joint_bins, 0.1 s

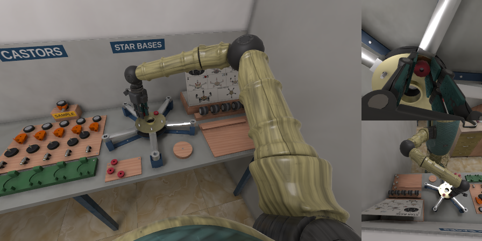R joints 111 29 61 90 -71 -72 -158, 819 -99 95, 0 0 -100, 52 -85 0, 26. Torso joints 576. Base. Head -24 42. Camera 127 -35 624, 68 -30 -66, -40 -91 0

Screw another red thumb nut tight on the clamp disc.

131 127 124 128 131 131 167 39 127 128 128 128 128 128
